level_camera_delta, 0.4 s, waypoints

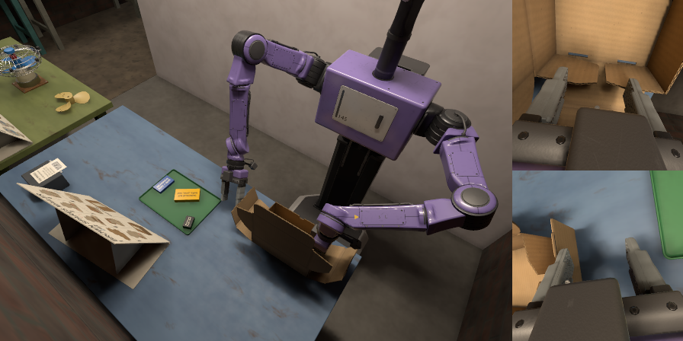R -72 932 630, -11 76 -64, -77 34 54, 65. L 234 932 428, -1 100 -1, 60 1 80, 70. Base. Camera 1017, 2 77 64, 100 -2 0

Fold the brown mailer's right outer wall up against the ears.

R570473450501500499508 L501508499501500499501 B500500500
